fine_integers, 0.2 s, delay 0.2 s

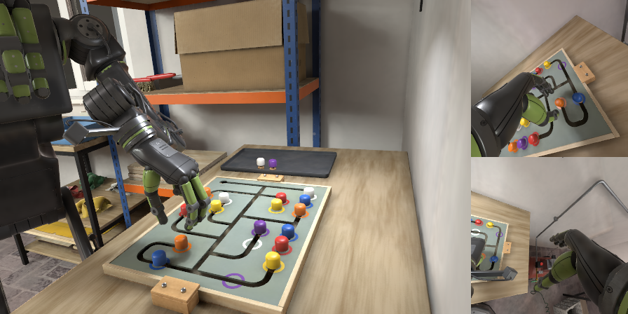R 511 9 312, 0 0 -100, 100 0 0, 96, tips 15 -12 123, 21 106 124, 4 106 125, -13 107 122, -28 104 102. L 489 175 70, 0 0 -100, -85 -52 0, 38, tips 15 -21 124, 24 -73 125, 6 -74 125, -10 -41 60, -22 -40 54. Base. Camera 945 -40 329, -75 58 -31, 63 77 -8
51095,904,31189,-22213,-22205,23,9600,1493,-1203,12306,2112,10564,12424,394,10632,12533,-1255,10668,12163,-2816,10435,10223,48905,17517,6969,27348,-15393,1,3806,1475,-2065,12404,2399,-7348,12508,610,-7394,12507,-962,-4100,6035,-2170,-4017,5436,0,0,0

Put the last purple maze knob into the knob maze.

51085,991,31195,-22221,-22211,47,9600,1492,-1200,12307,2112,10562,12425,393,10631,12533,-1256,10666,12164,-2816,10434,10224,45251,26669,6974,28386,-13349,-145,3878,1485,-2025,12403,2396,-7408,12505,608,-7397,12508,-961,-4029,6465,-2122,-3941,5849,-5,-7,1
